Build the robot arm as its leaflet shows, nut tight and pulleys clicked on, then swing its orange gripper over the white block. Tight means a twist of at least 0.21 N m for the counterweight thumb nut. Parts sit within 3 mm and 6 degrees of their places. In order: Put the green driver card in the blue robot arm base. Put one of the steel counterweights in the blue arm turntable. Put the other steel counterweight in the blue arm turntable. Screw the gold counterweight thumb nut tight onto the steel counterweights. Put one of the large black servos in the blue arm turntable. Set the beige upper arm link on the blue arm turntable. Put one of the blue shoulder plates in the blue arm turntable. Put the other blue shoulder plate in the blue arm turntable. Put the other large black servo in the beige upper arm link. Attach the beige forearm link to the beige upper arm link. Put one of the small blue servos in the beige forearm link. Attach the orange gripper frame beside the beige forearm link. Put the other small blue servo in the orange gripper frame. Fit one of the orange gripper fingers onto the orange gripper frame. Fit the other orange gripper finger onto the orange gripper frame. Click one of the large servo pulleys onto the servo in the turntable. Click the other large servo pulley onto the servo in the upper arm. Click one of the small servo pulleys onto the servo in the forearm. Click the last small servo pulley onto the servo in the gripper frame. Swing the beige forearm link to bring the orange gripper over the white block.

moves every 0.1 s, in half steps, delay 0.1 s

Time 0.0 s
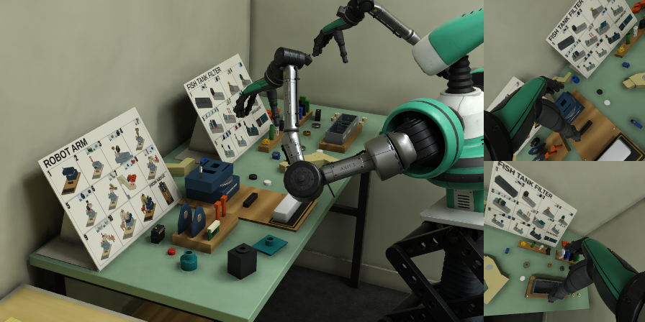C524 R575641783500600501426499567096t515488623i521606624m504606625r487607622l472604602e662642780 L516663695500600500575500434096t515512623i521394624m504394625r487393622l472396602e543680626

hold
Lm500502500
Li498500500m500519499r500511501l500502501
Li496500500m500544485r500542494l502524507
Li495500500m501555462r502564467l506554496
Lm502542456r503552448l507561468
Li498500500m502518468r502524456l504538454
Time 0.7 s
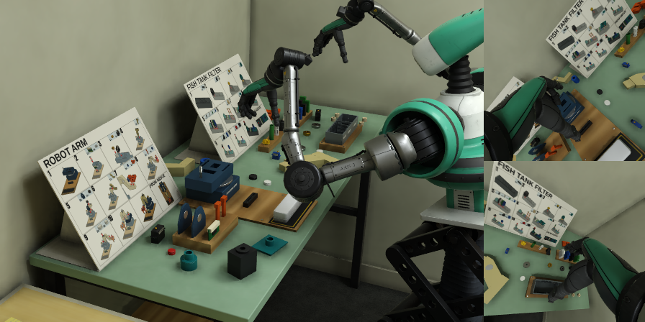C524 R575641783500600501426499567096t515488623i521606624m504606625r487607622l472604602e662642780 L516663695500600500575500434076t515512623i517395624m505447600r488449603l476437606e543680626

Lm501504487l502512463
Lm500501494r500500495l500500483
Lm500500496r500499495l501500494
R482494469480494515500t500506501i500494501m500494500r500494500l500496502 Lr500499496
R452486423449484537500t500511501i500489501m500488500r500488500l500491504
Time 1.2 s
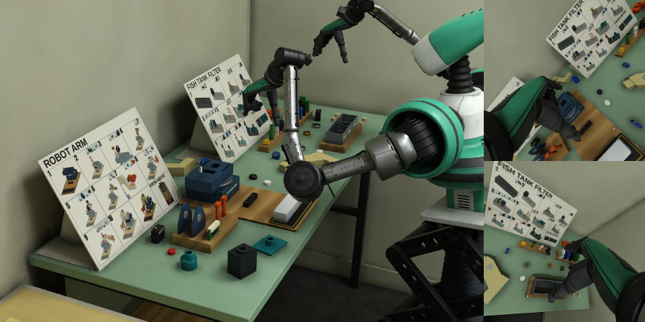C524 R575641783499600500426499567096t515488623i521605624m504606625r487607622l472604602e662642780 L516663695500600500575500434072t515512623i516395624m506456575r490460568l479461560e543680626

R438468391422478552500t500511501i500488501m500488500r500488500
R445448384408480554500t500512500i500488500m500488500r500488500
R464422394402484551500t500512500i500489500m500488500r500488500l501495503
R482404409399484547500t500512500i500489500m500488500r500488500l501491503
R501386430395484542500t500512500i500489500m500488500r500488500l501487503
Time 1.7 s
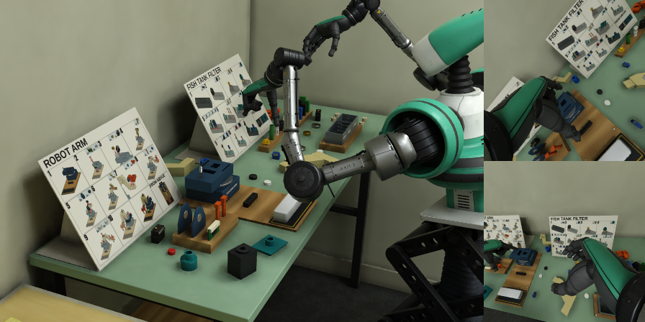C524 R562628755468569435414508551065t515507624i521586626m504587625r487587622l472594607e659653780 L516663695500600500575500434072t515512623i516394624m506456575r490460567l479461559e543680626

R517376452394484536500t500506500i500498500m500499500r500495500l500490501e478566483
R533370480393484532500t501518498i500492499m500497499r500496500l500493500
R546368504391482528500t500501500i500498500m500497500l500498500
R558372530392478524500t500506499i500494499l500498500
R567378554394474522500t500494500i500501500
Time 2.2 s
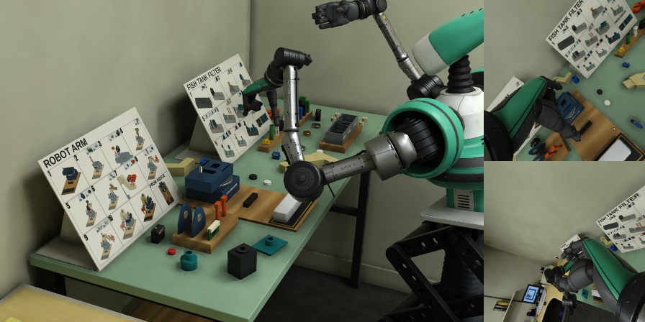C524 R569594747472482406405519525041t515521624i521576625m504578625r487578622l473581609e655668776 L516663695500600500575500434072t515512623i516394624m506456575r490460567l479461559e543680626

R572392578396472520500t500497500
R576406595399470519500
R580424610403466517500
R581440618405464517500
R580460628409462518500
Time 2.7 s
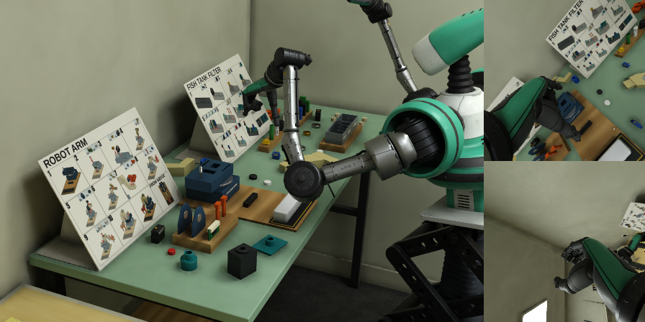C524 R588568770499414450401509486044t515517624i521577625m504577625r487578622l473579609e651678771 L516663695500600500575500434072t515512623i516394624m506456575r490460567l479461559e543680626

R577478634413462518500
R574496639414460521500
R572510641416458521500
R568528640418456523500
R564542638420456525500
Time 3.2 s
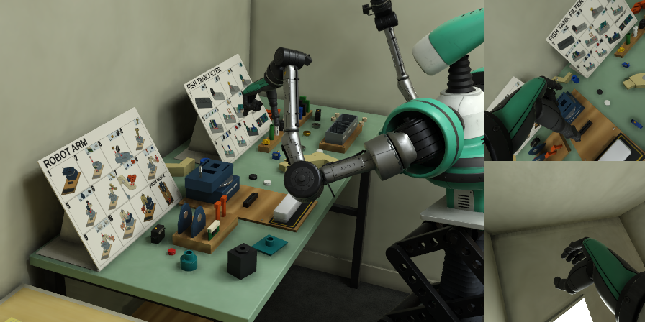C524 R607564807518404523413474459044t515517624i521577625m504577625r487578622l473579609e650686766 L516663695500600500575500434072t515512623i516394624m506456575r490460567l479461559e543680626

R558560635420454525500
R553572632420454527500
R543574613430460525500
R529566585443468521500
R520558563453474516500
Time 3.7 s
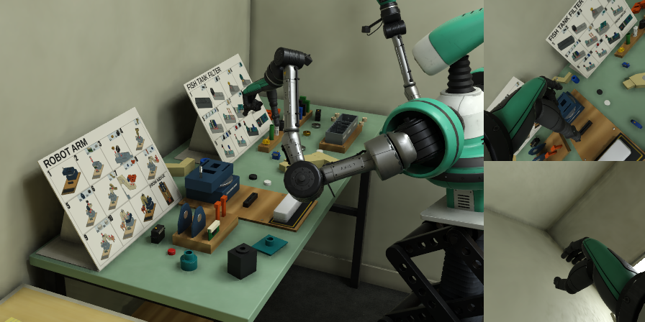C524 R619581840514443581438431462044t515517624i521577625m504577625r487577622l473579609e655691766 L516663695500600500575500434072t515512623i516394624m506456575r490460567l479461559e543680626

R517554555458476514500
R515556551460478515500
R512562546458478512500
R508566543458476512500
R509566542458476512500e547506512
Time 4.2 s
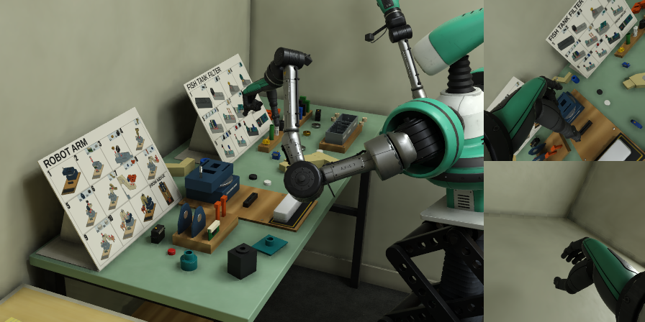C524 R622598854500477597454414479044t515517624i521577625m504577625r487578622l473579609e662694767 L516663695500600500575500434072t515512623i516394624m506456575r490460567l479461559e543680626

R507568537456476512500
R504572527454476510500
R501572520454476510500
R499574520455476508500
R498574514455476506500
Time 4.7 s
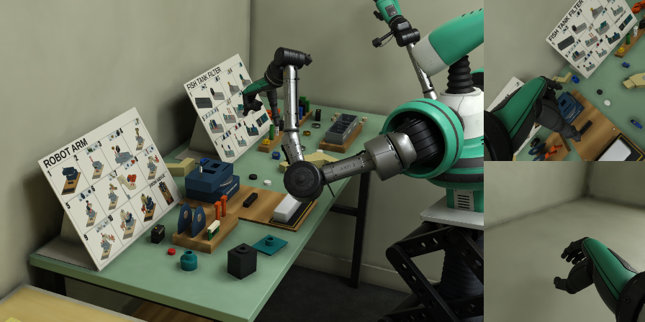C524 R622617862479514597464407506044t515517624i521577625m504577625r487578622l473579609e674695769 L516663695500600500575500434072t515512623i516394624m506456575r490460567l479461559e542680626

R500574502455476504500
R499564494459478503500
R499548492469482502500
R497538494476486501500
R499536496478488501500
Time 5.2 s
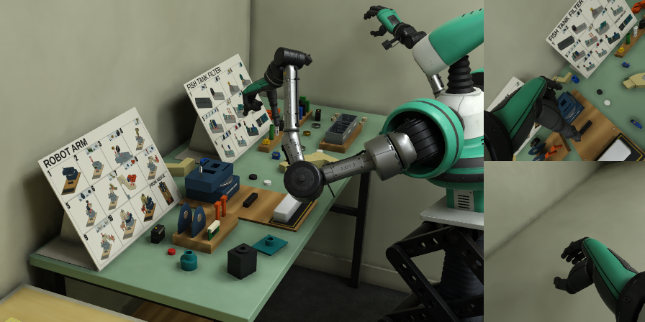C524 R621634862462542582464411529044t515517624i521577625m504577625r487578622l473579609e684696770 L516663695500600500575500434072t515512623i516394624m506456575r490460567l479461559e543680626

R499534494478488499500
R502532486478488499500
R501530480478486497500
R501530480480486497500
R501530480480486497500
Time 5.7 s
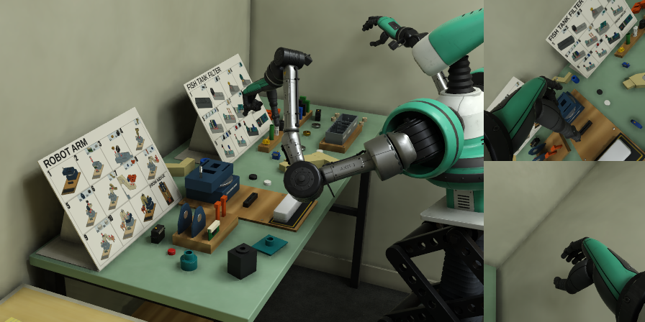C524 R620643858454557568459419541044t515517624i521577625m504577625r487578622l473579609e688696770 L516663695500600500575500434072t515512623i516394624m506456575r490460567l479461559e543680626

R501530480480486497500
R501530480478486497500
R500530482480488497500
R500526482482488498500
R502518482486490498500
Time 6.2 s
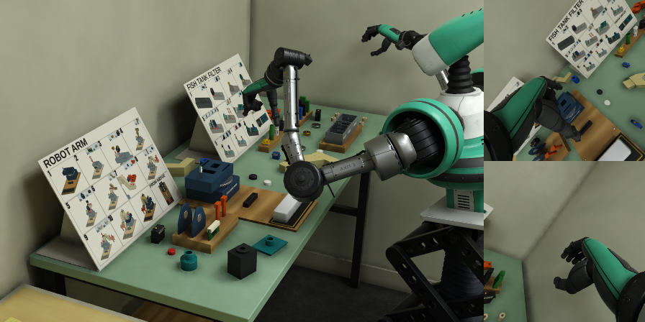C524 R620651853449569552452427549044t515517624i521577625m504577625r487578622l473579609e692696770 L516663695500600500575500434072t515512623i516394624m506456575r490460567l479461559e543680626

R504512482488492496500
R504510482490492497500
R504510484492492497500
R504510484492492497500
R504510484490492497500
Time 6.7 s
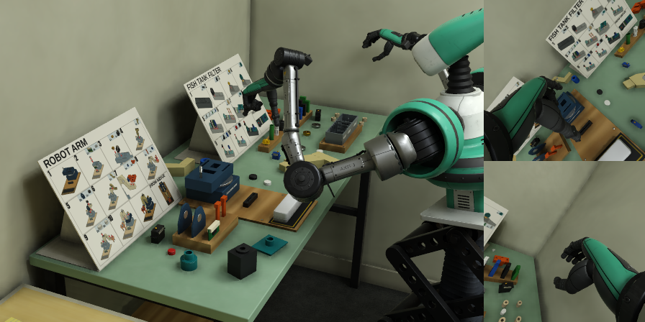C524 R621655849447574542446433551044t515517624i521577625m504577625r487578622l473579609e694695769 L516663695500600500575500434072t515512623i516394624m506456575r490460567l479461559e543680626

R504510482490492497500
R504510482490492499500
R504510484490492499500
R504508488
R503504494496498497500
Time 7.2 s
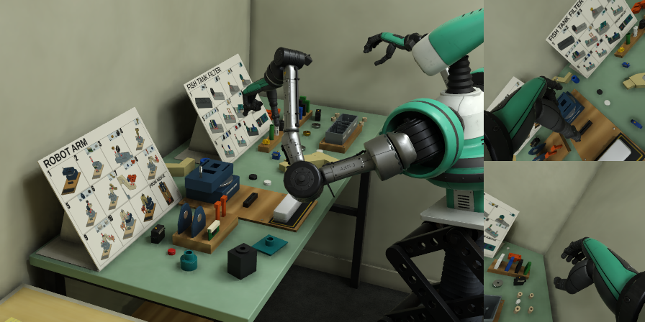C524 R622658844446578532442438553044t515517624i521577625m504577625r487578622l473579609e696695769 L516663695500600500575500434072t515512623i516394624m506456575r490460567l479461559e543680626

hold
hold
hold
R501504494496496499500
R502510486492494499500
R505516476488490496500
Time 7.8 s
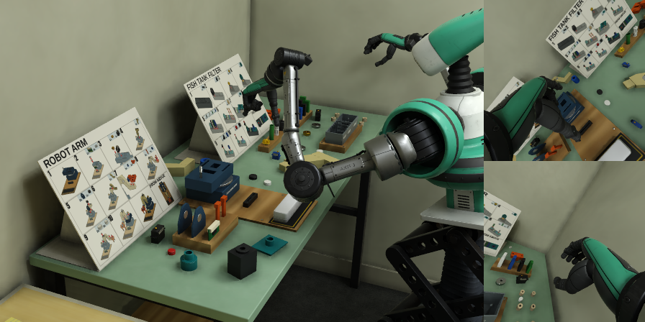C524 R622658843447579530440440553044t515517624i521577625m504577625r487578622l473579609e696695769 L516663695500600500575500434072t515512623i516394624m506456575r490460567l479461559e543680626

R511520463483484494500
R530528427471468488500e517500496
R553532392460454480500e527496494
R575522377461450473500e537488497
R588506389470456468500e552472501
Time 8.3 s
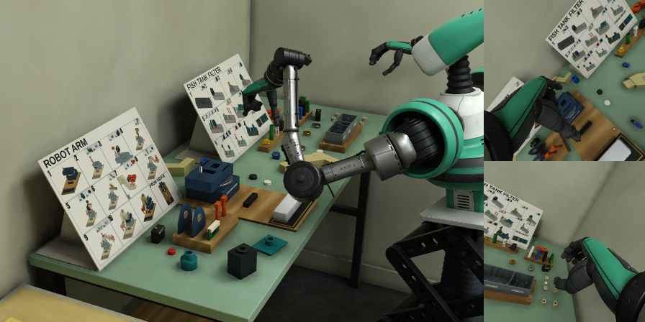C524 R628665828450587503425455550044t515517624i521577625m504577625r487577622l473579609e700696768 L516663695500600500575500434072t515512623i516394624m506456575r490460567l479461559e543680626

R579498424484472466500e564458505
R558496459496486469500e564450505
R530498484501496480500e542464504
hold
R502500500498500498500
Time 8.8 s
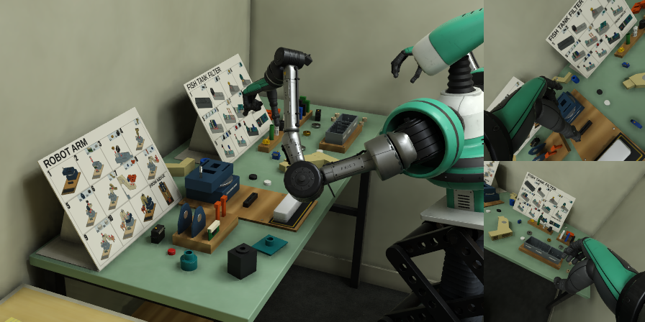C524 R645666811474595484409481536044t515517624i521577625m504577625r487577622l473579609e713688768 L516663695500600500575500434072t515512623i516394624m506456575r490460567l479461559e543680626

L500498500
hold
B500503502
B501512509
B502526519
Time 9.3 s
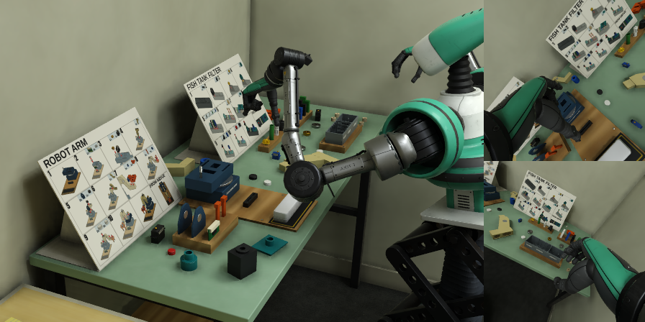C524 R645666811475595483409482536044t515517624i521577625m504577625r487577622l473579609e713687768 L516663695500600500575500434072t515512623i516394624m506456575r490460567l479461559e542680626

B503539530
B503551539
B503560545
B503566549
B502567551
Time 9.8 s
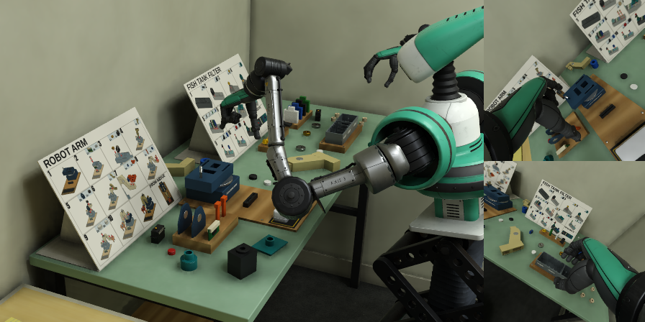C524 R614666794477595480405482527044t515517624i521577625m504577625r487577622l473579609e687687758 L498663665500600500582500442072t515512623i516394624m506456575r490460567l479461559e532680598

B502566551
B503562547
B503555542
B502544534
B502532524
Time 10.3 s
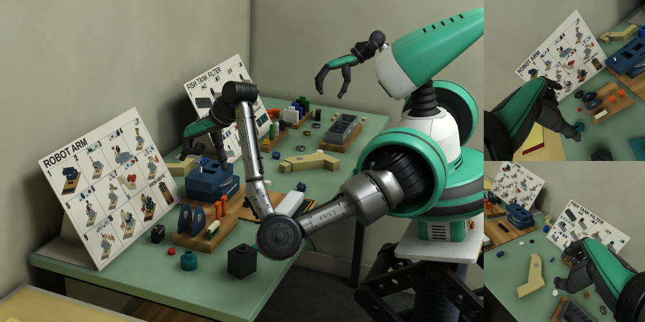C524 R571666760480595477402482510044t515517624i521577625m504577625r487577622l473579609e649687738 L478663614500600500590500457072t515512623i516394624m506456575r490460567l479461559e523680555

B502517513
hold
hold
hold
hold
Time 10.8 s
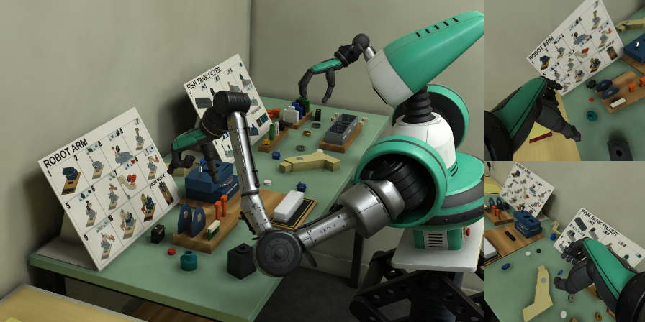C524 R561666751481595476402482506044t515517624i521577625m504577625r487577622l473579609e639687732 L475663600500600500592500461072t515512623i516394624m506456575r490460567l479461559e522680543

hold
hold
hold
hold
R500508500 L500508500
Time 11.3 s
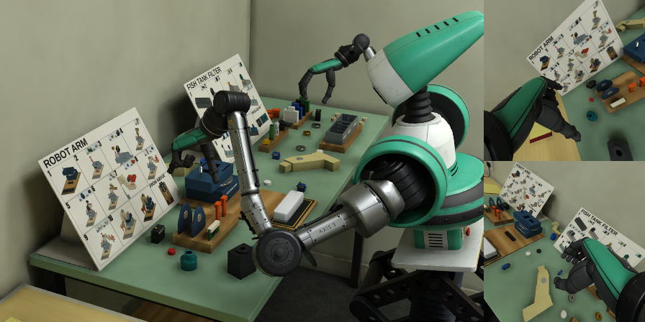C524 R561666751481595476402482506044t515517624i521577625m504577625r487577622l473579609e639687732 L475663600500600500592500461072t515512623i516394624m506456575r490460567l479461559e522680543

R498524500e500522502 L498526500e495526503
R496540499500500498500e497540506 L496542499500500498500e487546506
R496548501e493552509 L498552502e481556507
R498536502e493546509 L498536502500500500500e482542500
R504518499500500502500e495532505 L504518499e487522494
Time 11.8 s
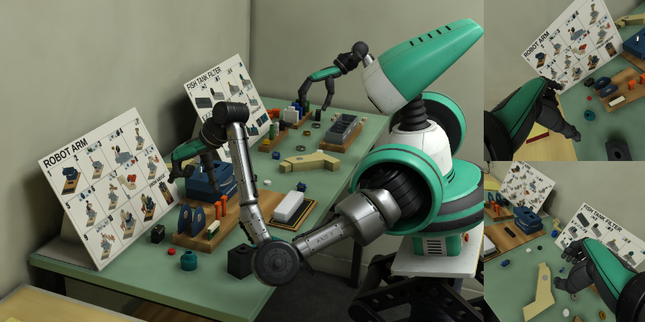C524 R560674751482595476402483506044t515517624i521577625m504577625r487577622l473579609e639694732 L474670600501600500592499461072t515512623i516394624m506456575r490460567l479461559e520688543

R506500497 L506498497500500502500e493502493
L505492497
hold
R500504500
hold
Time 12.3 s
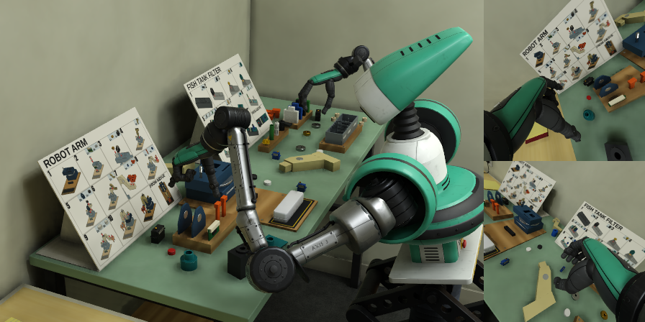C524 R561675751481595476402482506044t515517624i521577625m504577625r487577622l473579609e638698733 L475672600500600500592500461072t515512623i516394624m506456575r490460567l479461559e519690542

L504496499t500498501i500502501
L528472490t500493501i500507501e500468470
L556444477t500488501i500511501e504430438
L575428468498500502500t500486501i500512501e510406423
L583426467i499513500e517402432
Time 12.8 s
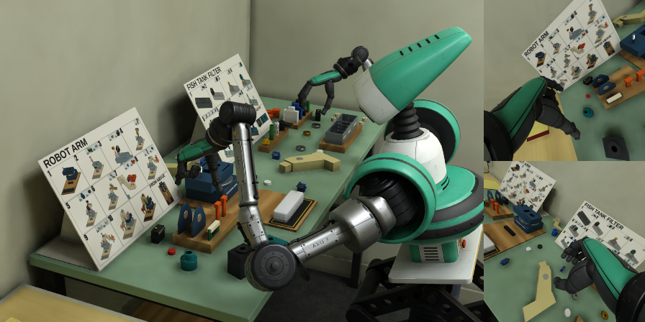C524 R561676751481595476402482506044t515517624i521577625m504577625r487577622l473579609e638698733 L480667598500600499592500461063t515507624i516402625m506456575r490460567l479461559e519684537

L585428471496500499500i499513500e522404438
L584428475496502499500t500497498i500512500e527402449
L588432480496502499500t500492499i500512500e532404456
L593436482496500499500t500489500i500512500e535406462
Re500498500 L600448493494500499500t500489500i500512500e538410473
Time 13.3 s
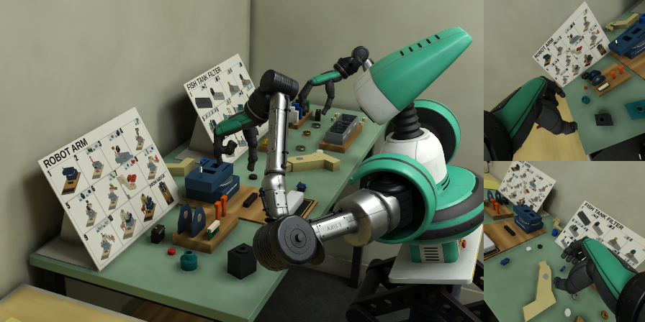C524 R561676751481595476402482506044t515517624i521577625m504577625r487577622l473579609e638698733 L500650592498600496592500460040t515493624i515421625m506456575r490460567l479461559e525660522

L600464505494500499500t500489500i500512500e534418484
L579506529492502501500t500490500i500505500e523438497
L548548551492502501500t500490500i500506500e500466512
L512578560492502499500t500490500i500503500e483492520
L484590558494500499500t500498499i501506499m500500499r500500499
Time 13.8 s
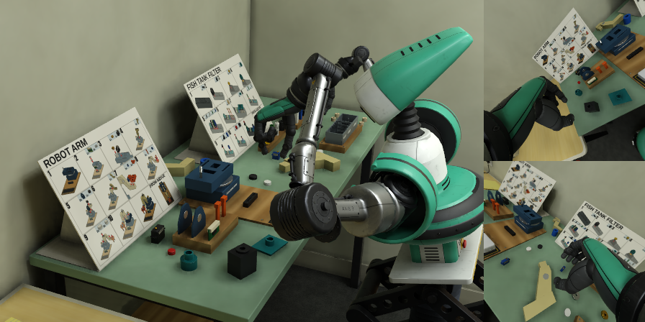C524 R561675751481595476402482506044t515517624i521577625m504577625r487577622l473579609e638698733 L521646596496599490592499460016t515477625i515435626m506456575r490460567l479461559e531643520

L466590554494500501500t501487496i503516495m500500497r500500497l500499498
L457590551496502501500t500497500i500499500m500501500r500500499l500499500
L451588548496502501500t500492498i500505498m500501500
L447586545495502503500t501484495i502512494m500500498r500500498l500500499
L442584543495500503500t499502501i499495501m500500501r500500501l500501501e478520525
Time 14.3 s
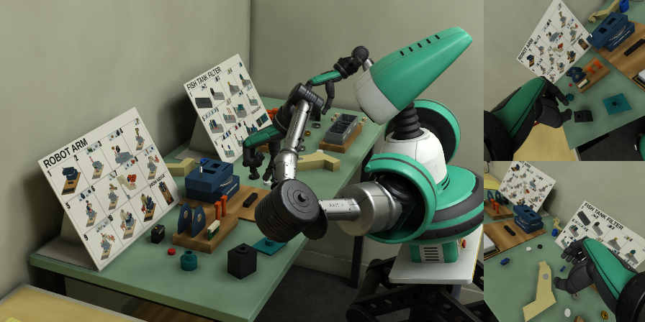C524 R561676751481595476402482506044t515517624i521577625m504577625r487577622l473579609e638698733 L512669609497599484591497459002t516467623i516443624m506457574r490460565l479460559e524647527

L440584540t500498500i500500501m500499500r500500499l500501500
L436584538498500502500t499508503i498489504m500500502r500500502l500500501
L436584538t500505502
L435578536
L439572532499500504500
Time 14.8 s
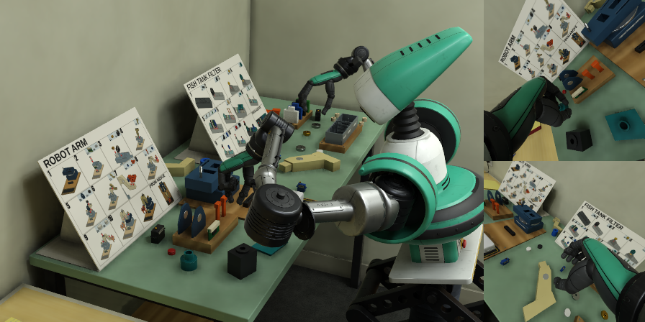C524 R561676751481595476402482506044t515517624i521577625m504577625r487577622l473579609e638698733 L497690619496598481591496459003t515467624i516440625m506456574r490460566l478461559e518653534

L452562524
L468550516
L483530506
L492512501
hold
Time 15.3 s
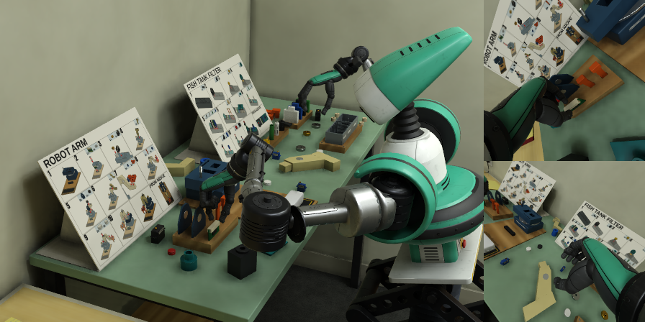C524 R561676751481595476402482506044t515517624i521577625m504577625r487577622l473579609e638698733 L487704624495598480591496459006t515469625i515438626m506457574r490460566l478461559e515659538

hold
L500498500
hold
hold
L500496498
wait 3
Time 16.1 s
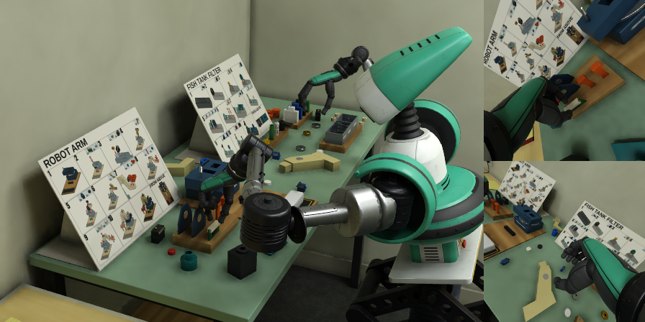C524 R561676751481595476402482506044t515517624i521577625m504577625r487577622l473579609e638698733 L486704624494598480591497459006t515469625i515438626m506457574r490460566l478461559e515659538

L494502499
L490506499498498498500
L492516499
L498524500
L500524500
L500518498t500496500i500504500
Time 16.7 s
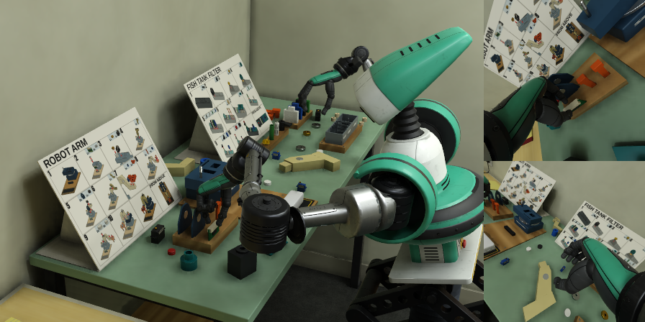C524 R561676751481595476402482506044t515517624i521577625m504577625r487577622l473579609e638698733 L485707624495598479592496460006t515469625i515438626m506457574r490460566l478461559e515660538

L498510500t500494500i501506500
Lt500494500i501506500
Lt500498499i500503499
L500500500t501494498i501506498m500500499r500500499
Lt501492497i501508497m500500497r500500497l501500497
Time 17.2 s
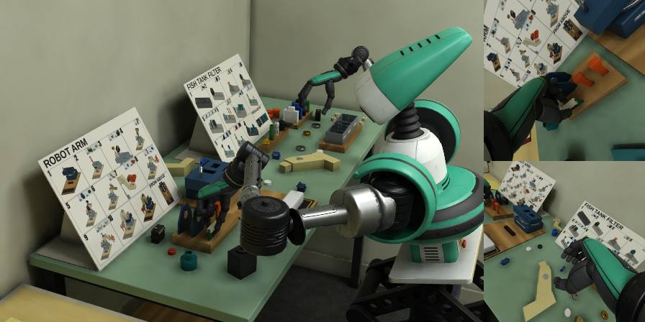C524 R561676751481595476402482506044t515517624i521577625m504577625r487577622l473579609e638698733 L485709624495598479592496460002t515465625i516442626m506457574r490460566l478461559e515661539

hold
Lt501492498i501508498m500500497r500500497
L500486500m500500497r500500497l501499498
L500460500m500500497l501499498
L502432502m500500497r500500497l500500498
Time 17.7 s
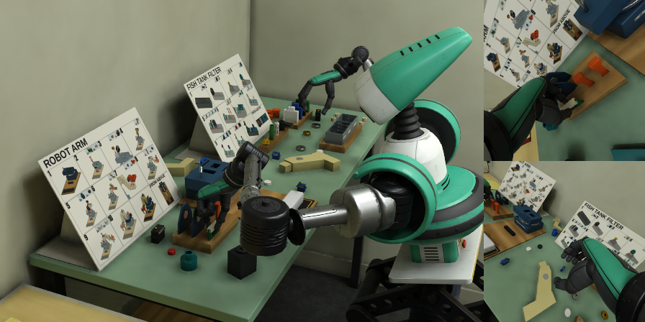C524 R561676751481595476402482506044t515517624i521577625m504577625r487577622l473579609e638698733 L484709624495598479592496460001t515465625i516442626m506456570r490460562l479460556e515661539

L505410509m500500497l500500498
L513406526
L525418554500500502500m500500497r500499498l500499498e484460558
L536442578e481460580
L542466594500500502500
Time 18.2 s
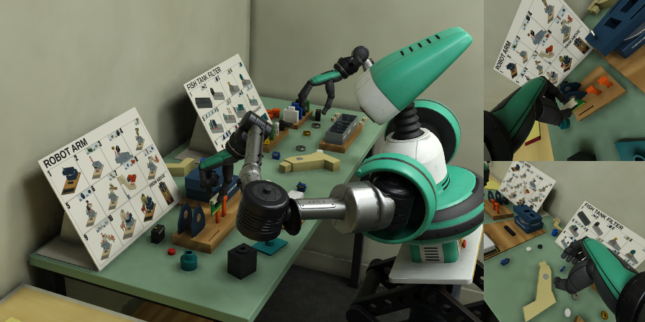C524 R561676751481595476402482506044t515517624i521577625m504577625r487577622l473579609e638698733 L487689629495598480592496460001t515465625i516442626m506456566r490460559l479460553e513654545

L545490599502500502500m500499499r500499499
L547506601
L547516599501500504500e498494601
L545524597501500504500e506494602
L546534595
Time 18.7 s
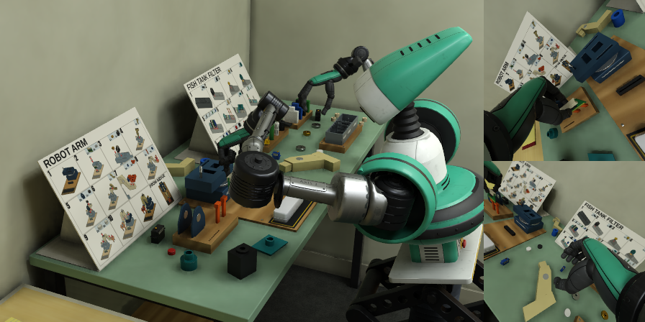C524 R561676751481595476402482506044t515517624i521577625m504577625r487577622l473579609e638698733 L497687654493598480592498460001t515465625i516442626m507455564r490459557l478459552e510650570

L544542593502500502500
L539552584
L533558573
L525560552504500503500
L514554528e508520527
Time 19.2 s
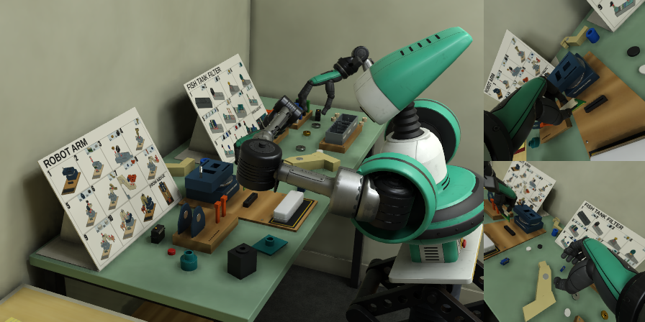C524 R561676751481595476402482506044t515517624i521577625m504577625r487577622l473579609e638698733 L507698676492598480592500461001t515465625i516442626m507455564r490459557l478459552e513653593

L505538509
L500520502
L500508500
hold
hold
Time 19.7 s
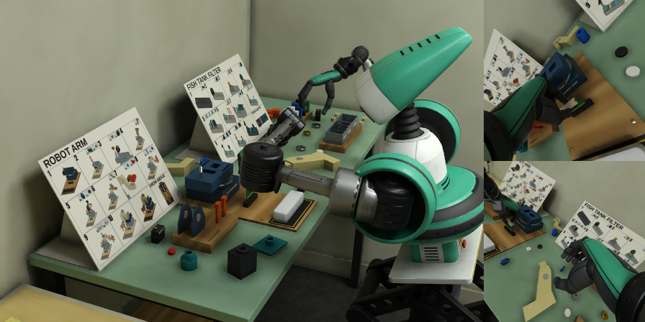C524 R561676751481595476402482506044t515517624i521577625m504577625r487577622l473579609e638698733 L509706680490598481592502461001t515465625i516442626m507455564r490459557l478459552e514657597

hold
L500502498502502500500
L502506498504504503500
L502510498506504503500
L502508500504502503500
L500506500
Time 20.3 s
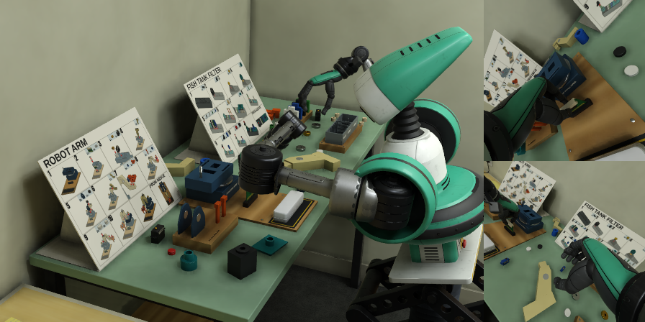C524 R561676751481595476402482506044t515517624i521577625m504577625r487577622l473579609e638698733 L509708680489598484591504459001t515465625i516442626m507455564r490459557l478459552e514657595

L500506500
L500508500
L500508500
L500510500
L500510498
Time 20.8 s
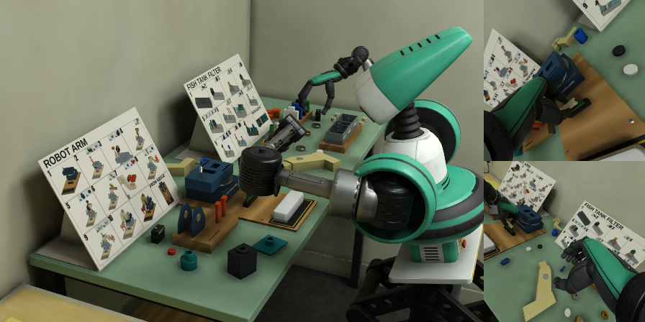C524 R561676751481595476402482506044t515517624i521577625m504577625r487577622l473579609e638698733 L509710680488598484591504459001t515465625i516442626m507455564r490459557l478459552e514659595

L502508498
L500504500
hold
L500500500
hold
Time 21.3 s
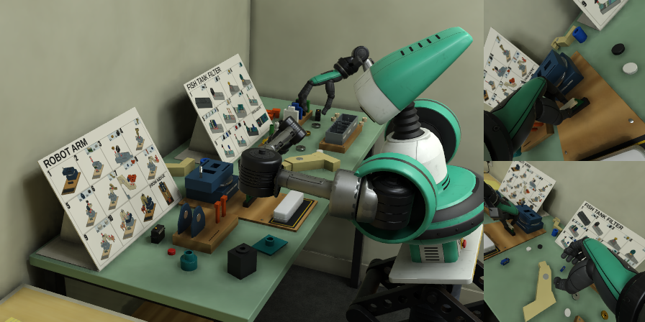C524 R561676751481595476402482506044t515517624i521577625m504577625r487577622l473579609e638698733 L509711680488598484591505459001t515465625i516442626m507455564r490459557l478459552e514659595

L500500498
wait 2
L500500500
hold
Rt500495501i500506501m500503500r500497499
Rt500485502i501516502m501511501r500483492l501490499
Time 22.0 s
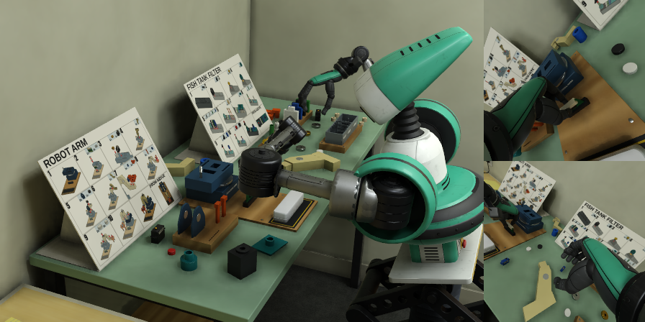C524 R561676751481595476402482506045t515517624i521577625m504577625r487577622l473579609e638698733 L509711680488598484591504459001t515465625i516442626m507455564r490459557l478459552e514659595

Rt500477500i502521501m502521501r502467474l504473489
Rt500476498i502519499m502525500r502468456l506462469
Ri502513497m501519499r503481455l504472457
Rl502488464
Rl501498484
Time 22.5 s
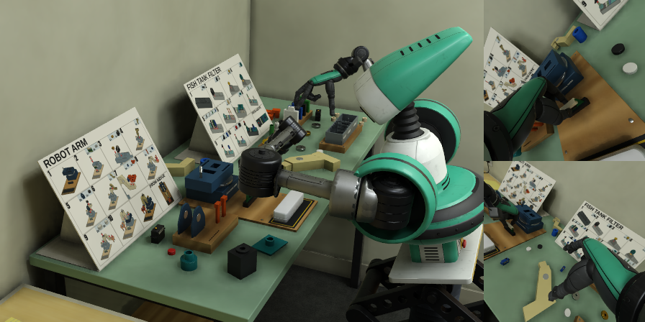C524 R561676751481595476402482506096t515489623i523602625m506605626r490540573l478539572e638698733 L509711680488598484591504459001t515465625i516442626m507455564r490459557l478459552e514659595

Rr500501497
Rl501500498 Lt501495499i501506498r500499500
Rr500500499 Lt500499500i500501500r500499500
Lt500501500i500499500r500501500
Rl500500498 Lt500501500i500498500r500501500
Lt500502500i500498500
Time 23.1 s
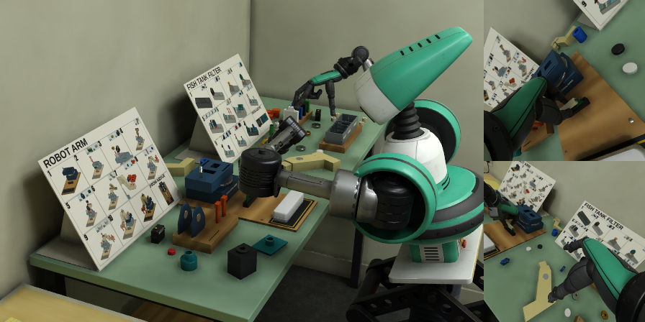C524 R561676751481595476402482506096t515488623i524603625m506606626r490540566l479539561e638698733 L509711680488598484591504459003t515466625i516442626m507455564r490458558l478459552e514659595

Lt500502500i499497500
Lt500505500i499494500m500500502r500500502l500500502
Lt500503499i499495499m500501505r500501504
Li500497499m500500504l500501505
Lm500501506l500501503
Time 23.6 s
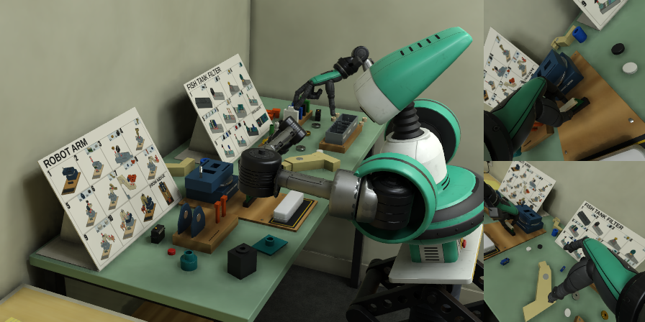C524 R561676751481595476402482506096t515488623i524603625m506606626r490540566l479539560e638698733 L509711680488598484591504459010t515470625i515436626m507455567r490459559l478459553e514659595

R499506510t500504501i500497500m500496500 L500490498m500501504r500500502l500500503
R493528537504494499500t500509501i500492500m500490499 L498466498m500501504r500500502l500500502
R487552565509488495500t500511501i500490500m500489500 L495440489502500500500i500501500
R484564576513482494500t500513500m500488500 L486422466504502501500m499500502r500500502
R484566575517480492500t500512500i500492499m500487500 L478416439506504501500r500500502l501500501
